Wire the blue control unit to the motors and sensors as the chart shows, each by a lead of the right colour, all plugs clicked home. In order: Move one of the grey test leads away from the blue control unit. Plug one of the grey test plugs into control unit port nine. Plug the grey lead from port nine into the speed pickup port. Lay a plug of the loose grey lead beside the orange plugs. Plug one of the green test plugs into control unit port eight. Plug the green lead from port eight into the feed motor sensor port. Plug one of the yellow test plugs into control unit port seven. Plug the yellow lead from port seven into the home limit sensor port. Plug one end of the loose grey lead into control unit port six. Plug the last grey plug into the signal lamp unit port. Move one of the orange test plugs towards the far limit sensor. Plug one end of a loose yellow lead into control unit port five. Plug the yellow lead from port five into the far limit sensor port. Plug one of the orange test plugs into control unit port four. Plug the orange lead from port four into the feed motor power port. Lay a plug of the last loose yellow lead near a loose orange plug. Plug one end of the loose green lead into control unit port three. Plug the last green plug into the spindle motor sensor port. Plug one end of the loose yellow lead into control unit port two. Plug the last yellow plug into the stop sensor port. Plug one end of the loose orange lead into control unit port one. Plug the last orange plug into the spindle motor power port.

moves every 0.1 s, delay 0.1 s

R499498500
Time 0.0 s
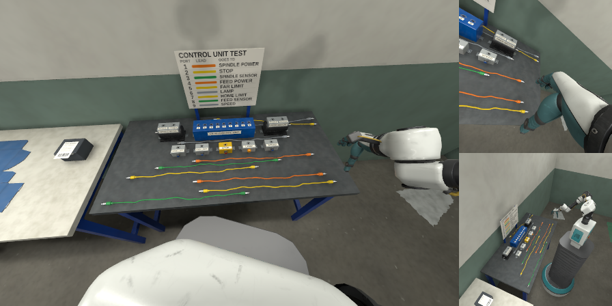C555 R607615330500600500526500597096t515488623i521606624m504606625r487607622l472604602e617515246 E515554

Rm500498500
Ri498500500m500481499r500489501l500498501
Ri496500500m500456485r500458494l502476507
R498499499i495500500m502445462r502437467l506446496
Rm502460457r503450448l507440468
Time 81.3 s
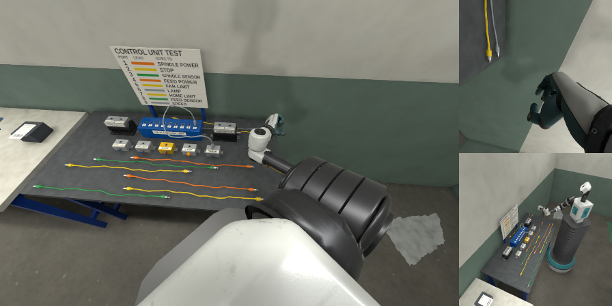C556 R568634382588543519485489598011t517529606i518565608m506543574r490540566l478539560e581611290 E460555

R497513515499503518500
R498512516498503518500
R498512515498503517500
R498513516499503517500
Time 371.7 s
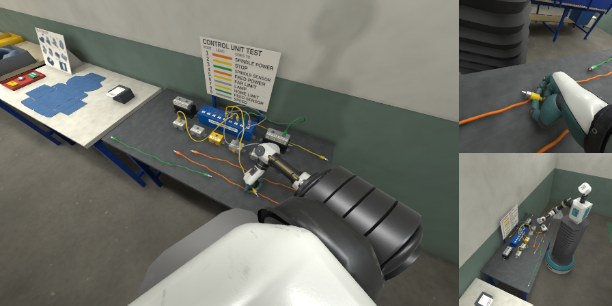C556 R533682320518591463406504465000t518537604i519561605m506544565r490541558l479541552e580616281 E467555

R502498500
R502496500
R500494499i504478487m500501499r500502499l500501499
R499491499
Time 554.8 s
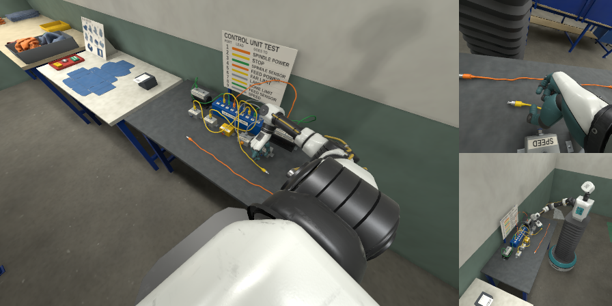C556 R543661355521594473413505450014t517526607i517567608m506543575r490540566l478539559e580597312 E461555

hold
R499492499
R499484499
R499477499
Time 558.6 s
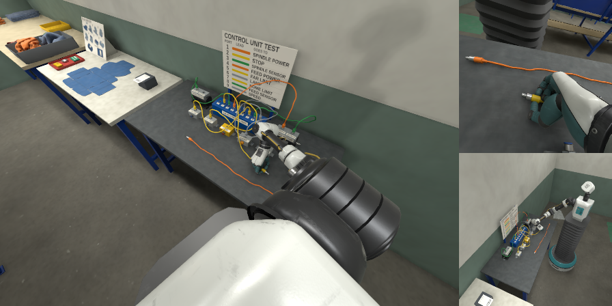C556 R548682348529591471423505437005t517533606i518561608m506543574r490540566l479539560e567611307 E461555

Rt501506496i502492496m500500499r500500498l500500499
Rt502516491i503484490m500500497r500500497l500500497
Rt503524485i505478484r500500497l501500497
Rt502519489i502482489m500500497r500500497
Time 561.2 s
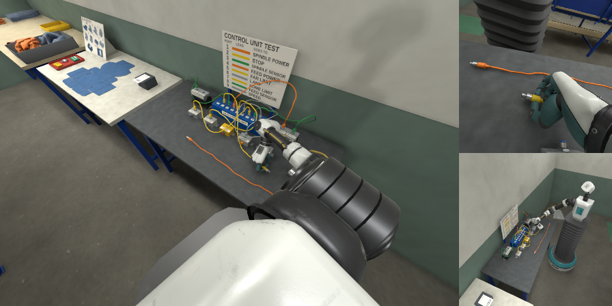C556 R547674348529591471423505437003t517534606i519559607m507545562r490543556l478542551e572607308 E461555

R491459507
R490457508501500500500
R490461508502501498500t501512494i502487493
R490471506504504495500t502515492i503485491
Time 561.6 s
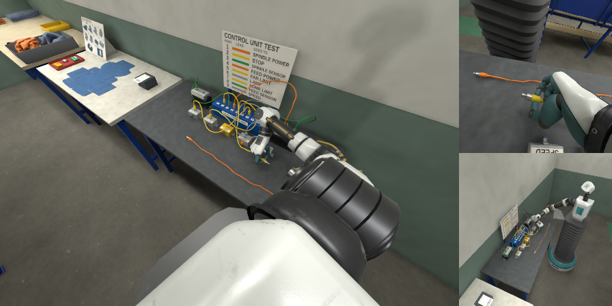C556 R544660351530591472423506437003t517534606i519559607m507545562r490543556l478542551e577601311 E461555

R490481505507506493500t502517490i503483489
R491490504510507491500t502513493i503487492l500501499
R491494504512508490500t501510495i502490494
R491496504513509490500
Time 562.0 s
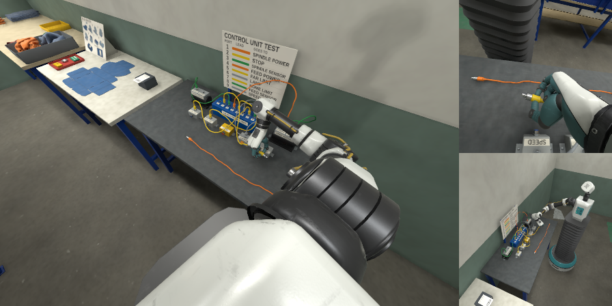C556 R541652354537590479420520444003t517534606i518558607m507545562r490543556l478542551e580597312 E461555

R491496504514509491500
R491497504514509492500
R491497504515509493500
R491497504516509494500
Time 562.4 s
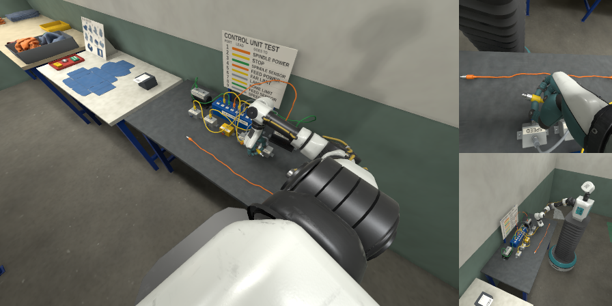C556 R538651357547588490417540460003t517534606i518559607m507545562r490543555l478542550e581598310 E461555

R491497504516508495500
R491497504516508497500
R491496505517508498500
R492496505517507499500
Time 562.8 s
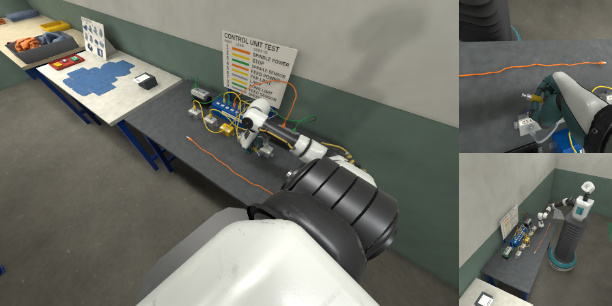C556 R534650360553584506417554485003t517534606i518559607m507545562r490543555l478542550e582601305 E461555

R491496505517506501500
R491496504517506503500
R491496504518506504500
R491497505517505506500
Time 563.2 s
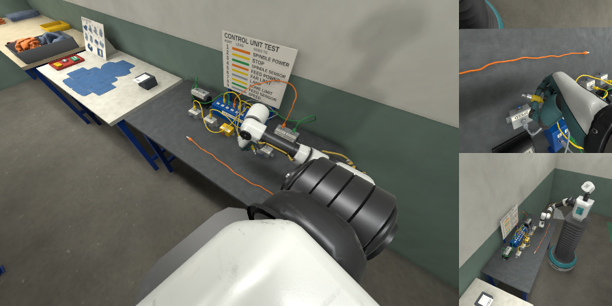C556 R531648362553582519416554504003t517534606i518559607m507545562r490543555l478542550e583603301 E461555

R491497505517504507500
R492496505516504508500
R492496504515503509500t500511495i502488493l500499501
R493497504513502508500t500509496i502489494
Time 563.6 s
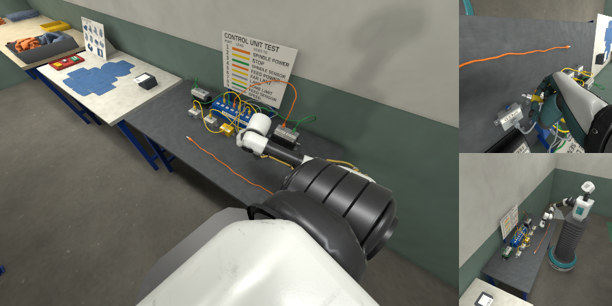C556 R528647366546580537411540524003t517534606i518559607m507545562r490543555l478542550e588603293 E461555

R493497503511501507500
R495498501506500504500l501500500
Rt501510495
R499499501501500500500
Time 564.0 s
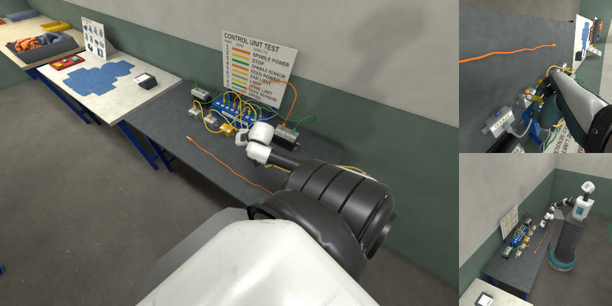C556 R526646367540579547409529530003t516534606i518559607m507545562r490543556l478542551e590603290 E461555

hold
hold
hold
R498499499
B503500500
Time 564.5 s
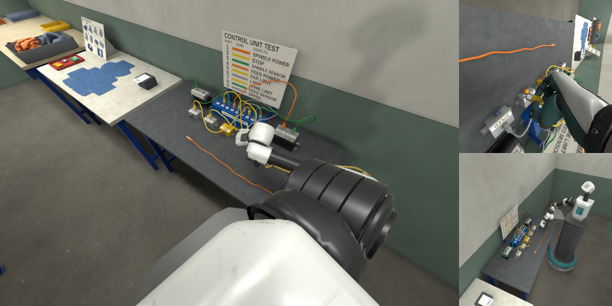C556 R526646367540578547409529530003t516534606i518559607m507545562r490543556l478542551e590603290 E461555

R498499500 B512500500
B524500500
B535500500
B541500500
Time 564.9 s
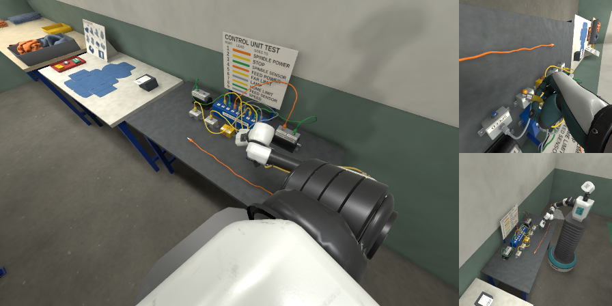C555 R525646368540578548409528530003t516534606i518559607m507545562r490543556l478542551e588603292 E461555

B541499500
B538499500
B529500500
B516500500
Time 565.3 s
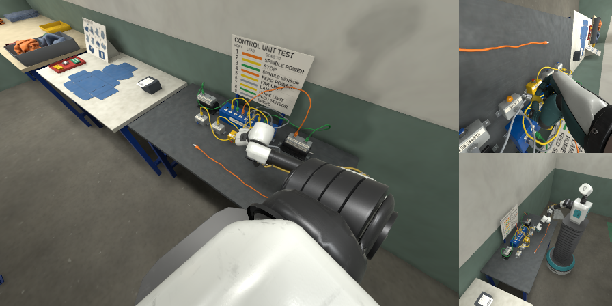C556 R526647367540578547409529530003t516534606i518559607m507545562r490543555l478542551e591603289 E461555

hold
hold
hold
hold
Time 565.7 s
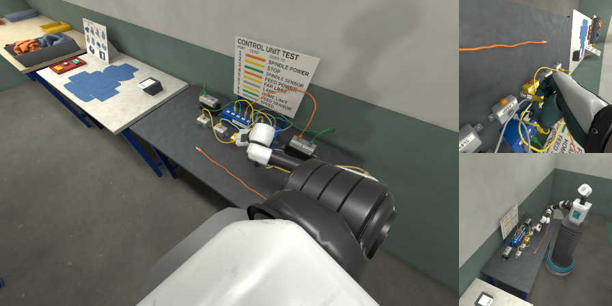C556 R526646366540578548409529530003t516534606i518559607m507545562r490543555l478542551e591602289 E461555

hold
hold
hold
hold
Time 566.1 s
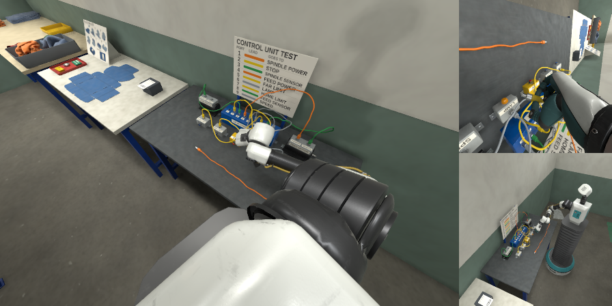C556 R526646367540578547409529530003t516534606i518559607m507545562r490543556l478542551e590603290 E461555

hold
R495498503504503500500
R490498508508505500500
R485496511512508500500t501511495i503488493
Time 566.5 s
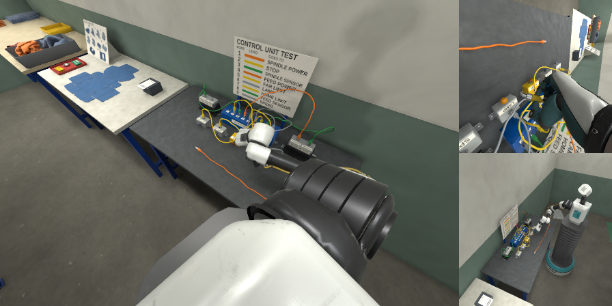C556 R525646368541577548409528532003t516534606i518559607m507545562r490543555l478542551e587606288 E461555

R482494514514510499500t501509496i503489494
R481493515515511499500t501511495i501488493
R482493515516510499500t502513493i497488492
R482493515516510499500t503516492i498486491
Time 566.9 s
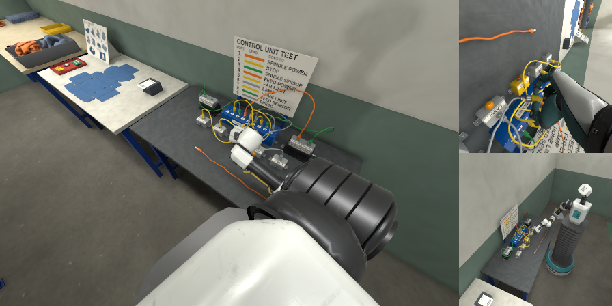C556 R519644375550566557416519551002t515534606i524558607m507545562r490543556l478542551e559627276 E461555

R482494515516511500500t504513493i497488493
R482496516516511500500t504510495i497490494
R482499516516511499500i502488493
R482504516516510499500t502510495i502489494
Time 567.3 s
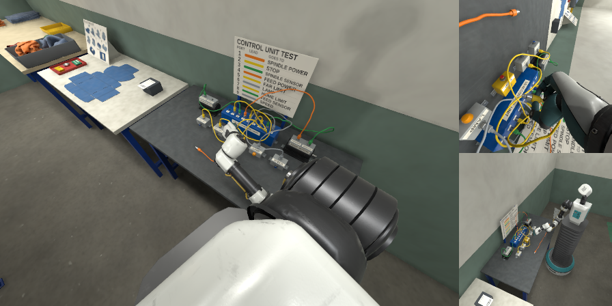C556 R513642381558554561424508565003t516534606i518558607m507545562r490543556l478542551e545631273 E461555

R484510516515510499500t501511495i500488493
R490516517513508499500
R498520519511506500500t502510495i503489494
R510522522507503500500
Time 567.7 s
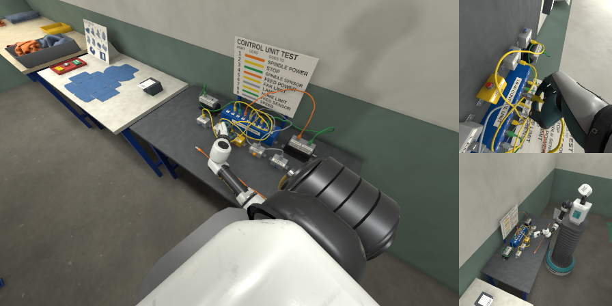C556 R507647389569539562436493576003t517534606i518558607m507545562r490543555l478542551e534631278 E461555

R519522524t501511494i502488493
R522520522t502514493i500486491
R519517518t501511495i500488493
R514512513t501510495i502489493
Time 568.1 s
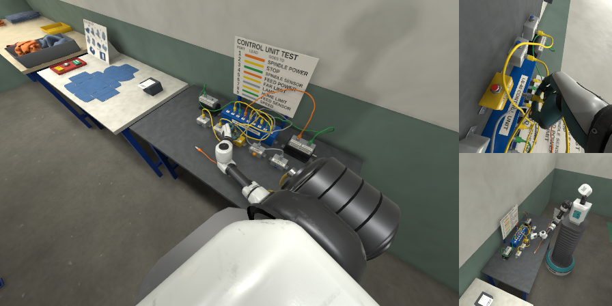C556 R514656399570536562437490577003t517534606i518558607m507545562r490543556l478542551e539629286 E461555

R510508509i502489494
hold
R501500500
hold
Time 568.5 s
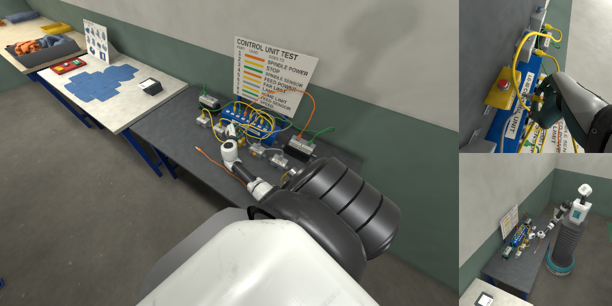C556 R518660402570536562437490577003t517534606i518558607m507545562r490543556l478542551e541628288 E461555

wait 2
R499501500499501499500
R499504500499501498500
R499505500499501498500
R500505500t501511495
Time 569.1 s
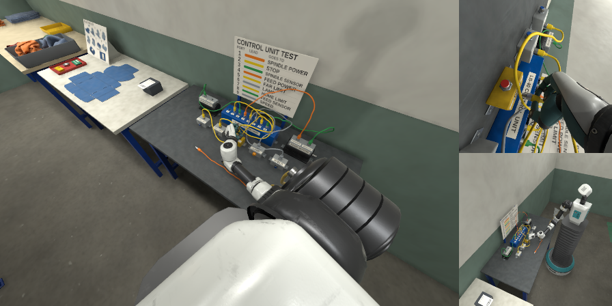C556 R518661402571536561437492578003t517534606i518558607m507545562r490543556l478542551e539628288 E461555

R500504499500500499500
R500503499
R499503499
R499502499
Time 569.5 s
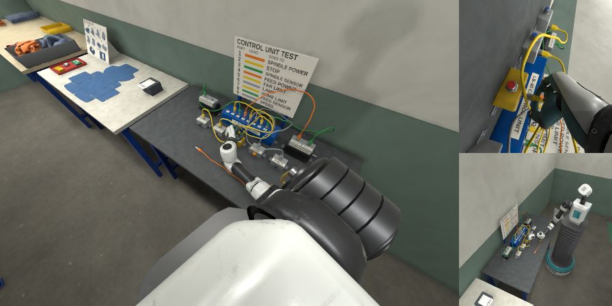C556 R518663402571535561438493578003t517534606i518558607m507545562r490543556l478542551e539628289 E461555

hold
Rt503514493i503487493
Rt503516491i503484491
Rt503519490i504482490
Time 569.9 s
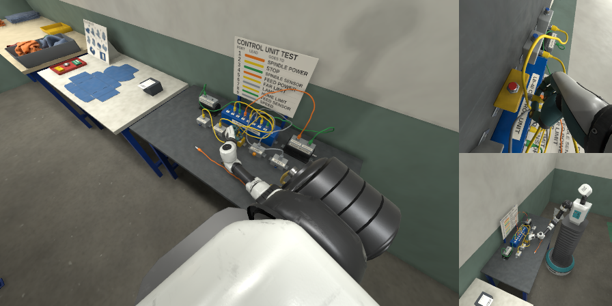C556 R518664403571535561438493578003t517534606i518558607m507545562r490543556l478542551e539628289 E461555

Rt504522487i505480486
R500502499500500501500t504524485i505478484
R500503499501500502500
R500505499502500502500i505478485
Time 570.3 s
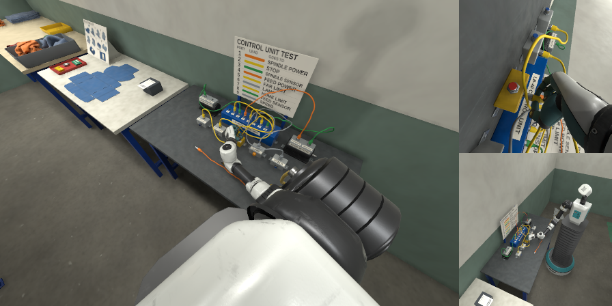C556 R518664403571535561438492578002t516535605i518558607m507545562r490543556l478542551e539628289 E461555

R500508498502500501500
R500510499502500501500
R501512498501500502500
R501515498501500502500
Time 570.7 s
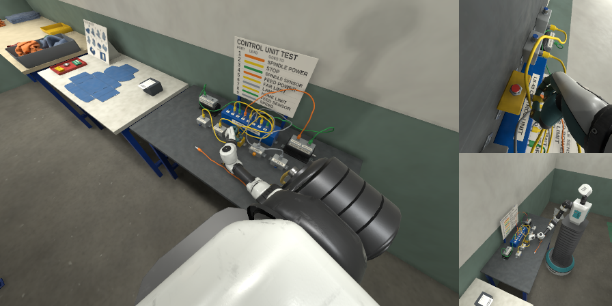C556 R518665403570535562438488577002t515535605i518558607m507545562r490543556l478542551e539628290 E461555

R502517498501500501500
R501514498
R501512498
R501509498
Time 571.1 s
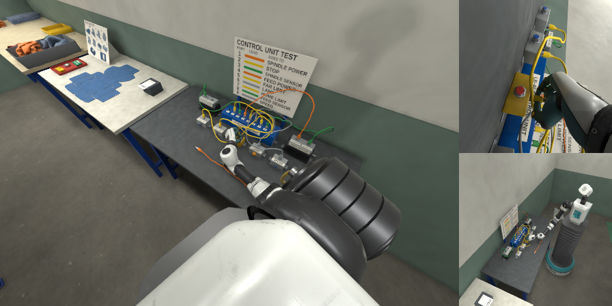C555 R518667404570534563438484577001t512536605i518559607m507545562r490543555l478542551e539627292 E461555

R501505498497500498500
R500501499496500497500
R500499499496500497500
R500497499497500497500
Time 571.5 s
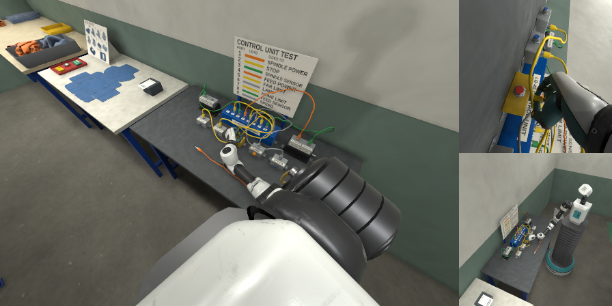C556 R518667403570536562438487577002t514535605i518558607m507545562r490543556l478542551e539628290 E461555

R500497499498500497500
R499497499
Rt505520489i504480488
Rt504516492i503484491m500501498r500501499l500501499
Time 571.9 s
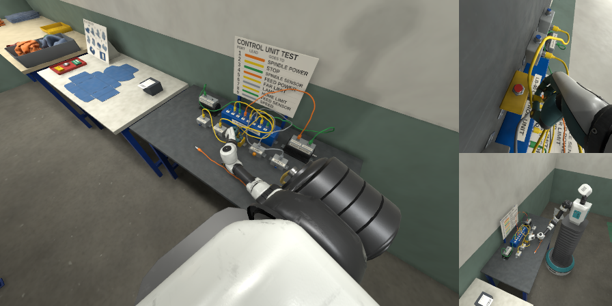C556 R518666402571535561438491578002t515535605i519558607m507545562r490543556l478542551e539628289 E461555

Rt504512495i502487494
Rt504511495i502488494m500500499r500500499
Rt503507497i502493496m500499503r500499502l500499501
R499498499t502501499i500500498m500500507r500497506l501498505
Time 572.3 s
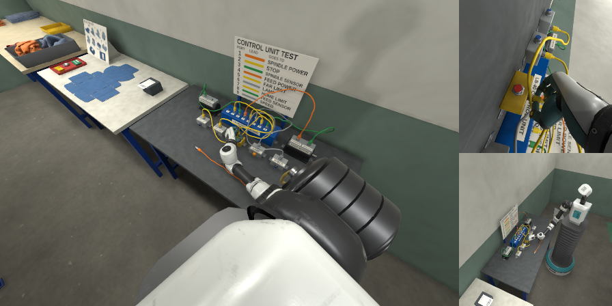C556 R518666402571535561438491578003t516534606i518558608m507546561r490544555l478543550e539628289 E461555

R495496496t500486501i497517499m500499508r500497509l501497508
R490492492t499480508i496529512m500497509r500499505l501498505
R486488487t498475512m500498507r500500502
R483485484500501500500t498485510i499512508r500500502l500500502
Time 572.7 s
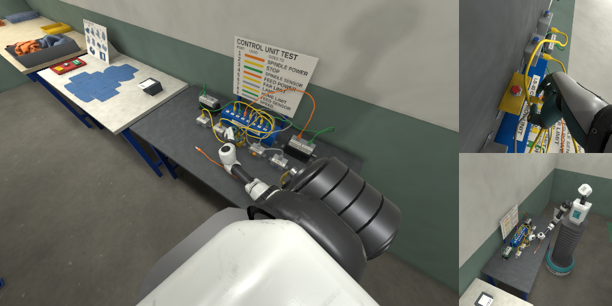C556 R516665401571535561437491578022t516522609i516574612m507544570r490541563l478539557e538628288 E461555

R479482483i500502502
R476477484t499498502r500500502
R476475485500501501500t501499501r500500502l501500501
R477473486500502504500t501500500
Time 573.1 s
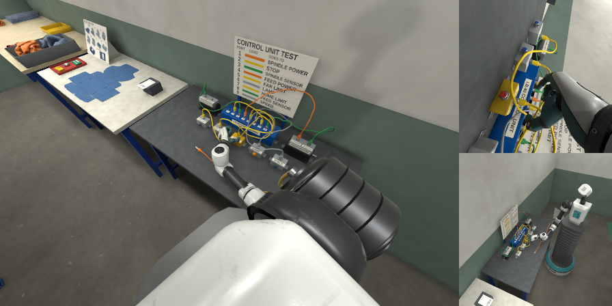C556 R508658395571536561438491578043t514507619i515587621m507543574r490541565l478539558e533630282 E461555

R484476489500504507500
R491480492500507511500
R497484494499509514500
R500486495499509516500
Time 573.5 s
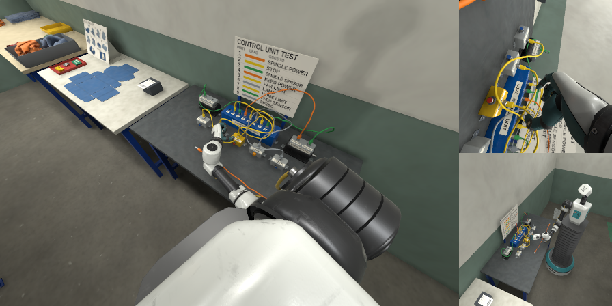C556 R501649390571543556444485581043t515507619i515587621m507543574r490541566l479539559e526630279 E461555

R501488496499509516500
R501489496499510516500
R500489495499510515500
R500491495499510515500
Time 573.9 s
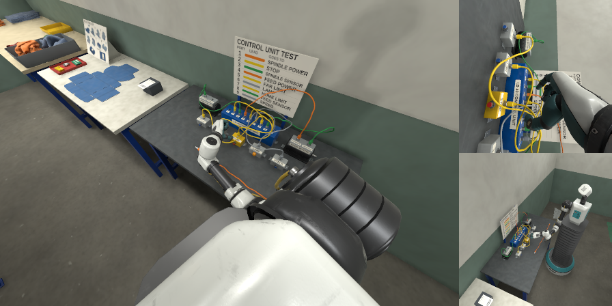C556 R501644388564562545463474589043t515507619i515587621m507543574r490541566l479539559e523630279 E461555

R501493496499510516500
R502494496499510516500
R502494495499509516500
R502495495499509516500
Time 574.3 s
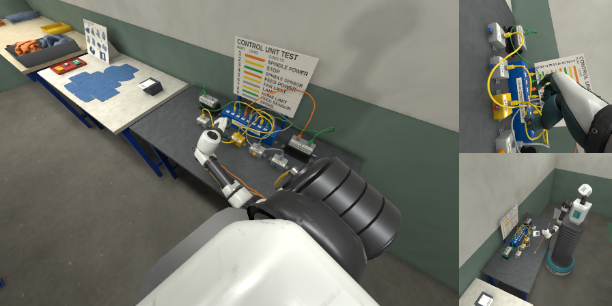C556 R502643386556575537480469593043t515507619i515587621m507543574r490541566l479539559e522630281 E461555

R502496495499510516500
R502497496499510515500
R501497495499510515500
R502498495499510516500
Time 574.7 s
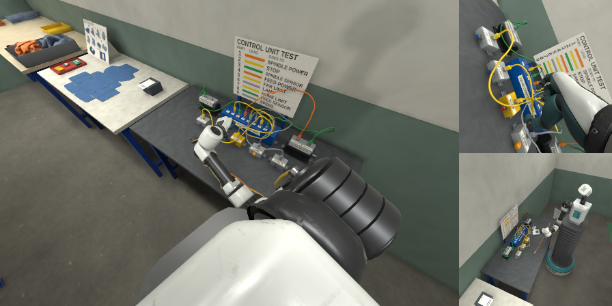C556 R502642384541586529500468595043t515507619i515587621m507543574r490541566l479539559e523629282 E461555

R502498495500509516500
R503499495499509515500
R502499495499509515500
R502499495499510516500
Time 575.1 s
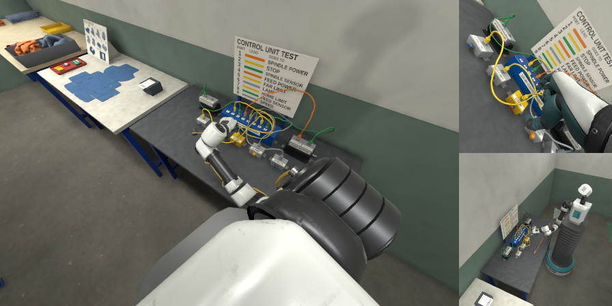C556 R502642382521595523523472593043t515507619i515587621m507543574r490541566l479539559e526629283 E461555

R502500495499510516500
R502499495499509516500
R502500494499509515500
R503499494499510516500
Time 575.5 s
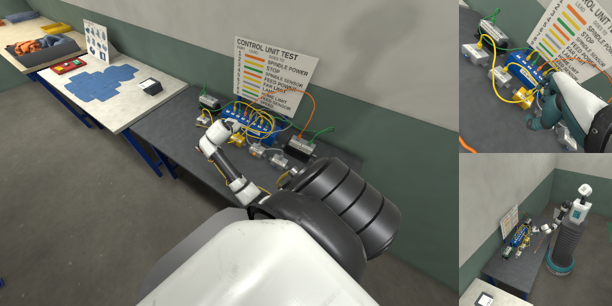C556 R502643380503598521539480590043t515507619i515587621m507543574r490541566l479539559e529630283 E461555

R503499494499510516500
R502499495499509516500
R502499495499509515500
R502498494499509515500t500502497i500495493
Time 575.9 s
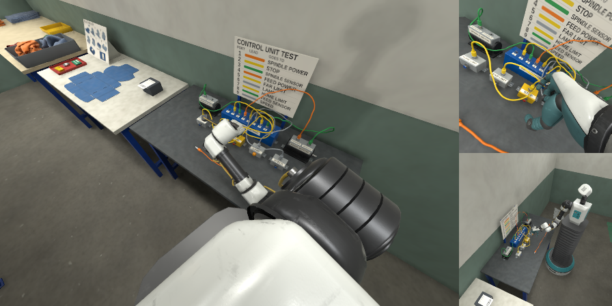C556 R503643378483596520555492583043t515507619i515587621m507543574r490541566l479539559e535630283 E461555

R502498495499508513500t501511488i501488487
R501498496499506511500t501511488i501489489
R500498497500503506500t501509491i502490494
R499499499500501502500t501507497i501492499
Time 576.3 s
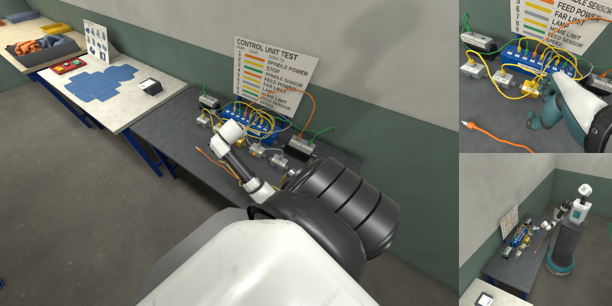C556 R503643376466591522565505576026t516518608i516575608m507543574r490541566l479539559e542629283 E461555

Rt501504499
Ri500496500
R500498499
R500498499t500502500 B501502500
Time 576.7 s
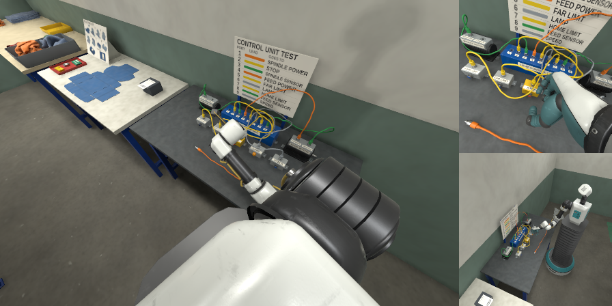C556 R503643376466591522565506576018t517523606i517568608m507543574r490541566l479539559e543629283 E461555

Rt500503500 B506511500
Rt499500500i500499499 B514524500
Rt500503499i501496498m500500499r500500499l500500499 B522537499
Rt500501500i500499500m500501500r500499500l500500501 B527545499
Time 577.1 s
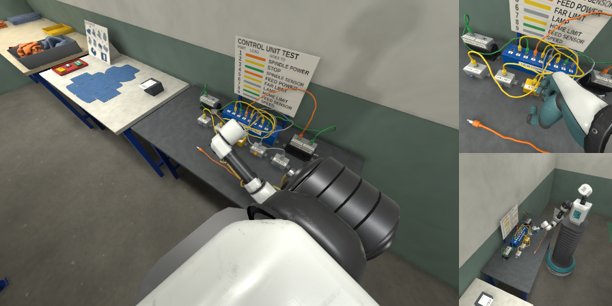C556 R501643376465591523565506576015t517525606i517566607m507543574r490541566l479539559e535629282 E461555

Rt501504499i501497499m500500499r500500499l500500499 B528548499
Rt501500501i500502501m500500501r500500501l500500501 B526546499
B522539499
Ri499503501 B515525500
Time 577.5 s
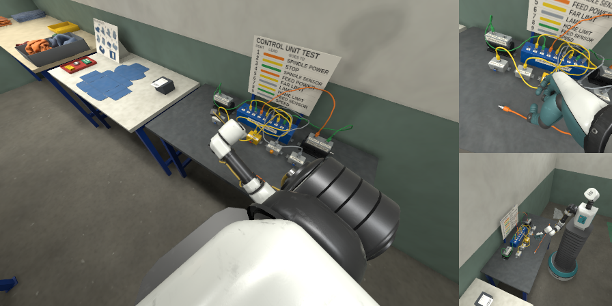C556 R504643376466591522565505576012t518527606i518565607m507543574r490540566l479539559e543629283 E461555

B506510500
hold
hold
hold
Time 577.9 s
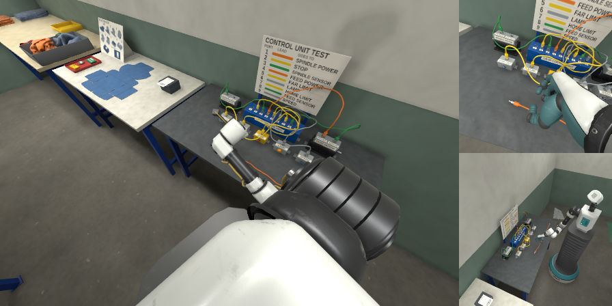C556 R504643376466591523565506576014t518527607i517567608m507543574r490540566l479539560e545629283 E461555

hold
hold
hold
hold
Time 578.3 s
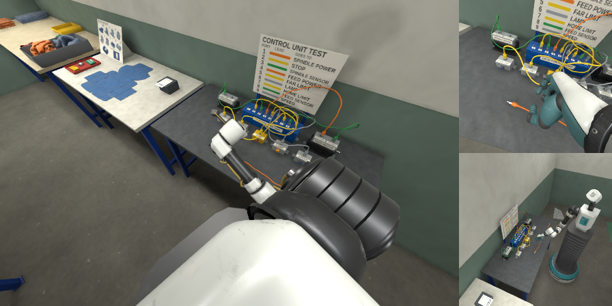C556 R503643376466591522565506576014t518527607i517567608m507543574r490540566l479539560e542629283 E461555

hold
hold
hold
R495508504
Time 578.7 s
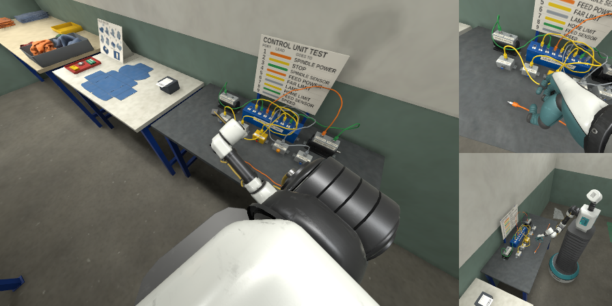C556 R503643376466591522565506576014t518527607i517567608m507543574r490540566l479539560e543629283 E461555

R491519509
R487529515
R485535518
R486539518
